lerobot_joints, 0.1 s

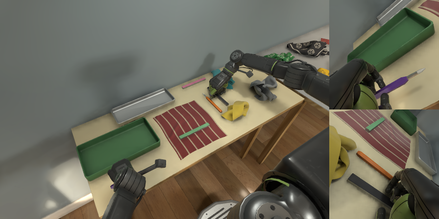R joints 70 26 -79 33 117 -76 -94, 585 -224 777, -1 2 -100, -1 100 2, 17, tips 17 24 107, 17 69 108, 6 43 74, -10 41 66, -21 39 59. L joints 95 93 -119 129 -139 47 -122, 374 366 833, -1 0 -100, -100 -3 1, 2, tips 16 -34 107, 18 -58 107, 6 -44 65, -10 -42 57, -22 -41 52. Torso joints 380. Base. Camera 53 390 1515, 59 -32 -74, -50 -87 -2
{"right_j1.pos": 70.3, "right_j2.pos": 26.3, "right_j3.pos": -78.6, "right_j4.pos": 32.7, "right_j5.pos": 117.4, "right_j6.pos": -76.5, "right_j7.pos": -93.9, "right_grip.pos": 18, "right_thumb_x.pos": 17.2, "right_thumb_y.pos": 24.4, "right_thumb_z.pos": 106.8, "right_index_x.pos": 16.9, "right_index_y.pos": 69.4, "right_index_z.pos": 107.9, "right_middle_x.pos": 6.2, "right_middle_y.pos": 43.3, "right_middle_z.pos": 74.4, "right_ring_x.pos": -9.8, "right_ring_y.pos": 40.5, "right_ring_z.pos": 65.8, "right_little_x.pos": -21.0, "right_little_y.pos": 38.8, "right_little_z.pos": 59.2, "left_j1.pos": 94.9, "left_j2.pos": 92.7, "left_j3.pos": -119.3, "left_j4.pos": 129.2, "left_j5.pos": -138.5, "left_j6.pos": 46.9, "left_j7.pos": -121.9, "left_grip.pos": 2, "left_thumb_x.pos": 16.5, "left_thumb_y.pos": -33.7, "left_thumb_z.pos": 106.5, "left_index_x.pos": 18.4, "left_index_y.pos": -57.5, "left_index_z.pos": 107.3, "left_middle_x.pos": 6.4, "left_middle_y.pos": -44.3, "left_middle_z.pos": 64.6, "left_ring_x.pos": -10.3, "left_ring_y.pos": -42.1, "left_ring_z.pos": 57.1, "left_little_x.pos": -21.8, "left_little_y.pos": -41.2, "left_little_z.pos": 52.1, "t1.pos": 380.1, "forward.pos": 0.0, "left.pos": 0.0, "turn_left.pos": 0.0}

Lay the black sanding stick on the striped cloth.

{"right_j1.pos": 70.2, "right_j2.pos": 26.1, "right_j3.pos": -78.5, "right_j4.pos": 32.1, "right_j5.pos": 117.4, "right_j6.pos": -76.5, "right_j7.pos": -94.2, "right_grip.pos": 18, "right_thumb_x.pos": 17.2, "right_thumb_y.pos": 24.8, "right_thumb_z.pos": 107.0, "right_index_x.pos": 16.3, "right_index_y.pos": 69.6, "right_index_z.pos": 107.2, "right_middle_x.pos": 6.2, "right_middle_y.pos": 43.3, "right_middle_z.pos": 74.5, "right_ring_x.pos": -9.9, "right_ring_y.pos": 40.6, "right_ring_z.pos": 66.0, "right_little_x.pos": -20.6, "right_little_y.pos": 38.8, "right_little_z.pos": 59.2, "left_j1.pos": 94.9, "left_j2.pos": 92.7, "left_j3.pos": -119.3, "left_j4.pos": 129.2, "left_j5.pos": -138.5, "left_j6.pos": 47.0, "left_j7.pos": -121.8, "left_grip.pos": 0, "left_thumb_x.pos": 16.7, "left_thumb_y.pos": -36.8, "left_thumb_z.pos": 105.1, "left_index_x.pos": 19.1, "left_index_y.pos": -53.6, "left_index_z.pos": 105.4, "left_middle_x.pos": 6.4, "left_middle_y.pos": -44.4, "left_middle_z.pos": 64.6, "left_ring_x.pos": -10.4, "left_ring_y.pos": -42.3, "left_ring_z.pos": 56.8, "left_little_x.pos": -21.2, "left_little_y.pos": -40.4, "left_little_z.pos": 52.7, "t1.pos": 380.1, "forward.pos": 0.0, "left.pos": 0.1, "turn_left.pos": 0.0}
